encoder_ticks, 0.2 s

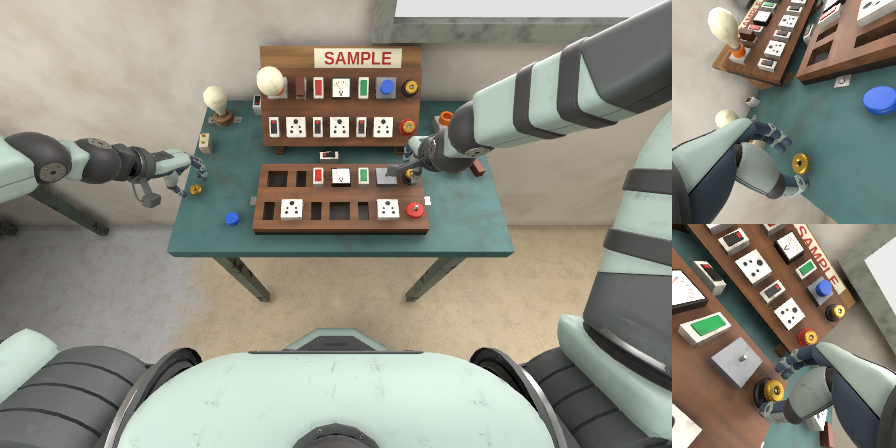R joints 136 11 18 118 21 18 -1, 515 -166 53, 0 0 -100, 100 0 0, 40, tips 9 10 105, 20 62 106, 5 63 105, -8 34 55. L joints 138 63 17 109 21 -4 -79, 489 324 34, 1 0 -100, -86 50 -1, 42, tips 12 -12 104, 20 -67 105, 5 -67 105, -8 -34 55. Torso joints 658. Base. Head 0 63. Camera 117 2 571, 45 0 -89, 0 -100 0
3598,2171,2257,3392,2285,2249,2032,40,9,10,105,20,62,106,5,63,105,-8,34,55,3623,2762,2246,3294,2283,2000,1148,42,12,-12,104,20,-67,105,5,-67,105,-8,-34,55,658,0,0,2048,2048,2765

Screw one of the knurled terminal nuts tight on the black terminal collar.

3601,2172,2257,3399,2286,2253,2034,35,12,16,104,20,62,106,5,63,105,-8,34,54,3623,2762,2246,3294,2283,2000,1148,42,12,-12,104,20,-67,105,5,-67,105,-8,-34,55,658,0,0,2048,2048,2765
